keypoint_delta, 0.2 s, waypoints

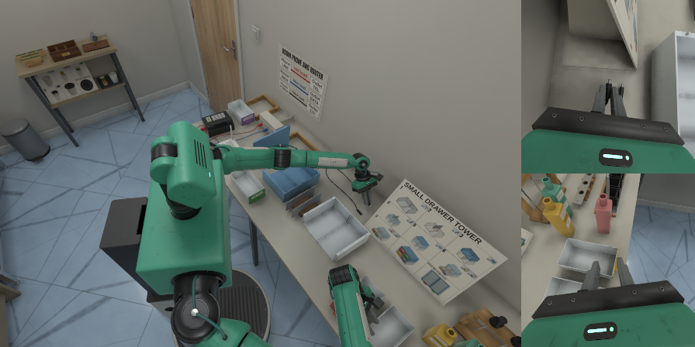R 342 1008 184, 50 71 -49, -59 -13 -80, 32. L 494 1124 737, 28 82 -50, -89 1 -46, 10. Base. Camera 1190, -1 77 63, 100 2 0

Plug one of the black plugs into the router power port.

R500500500 L481449511512500504493500496 B500500500
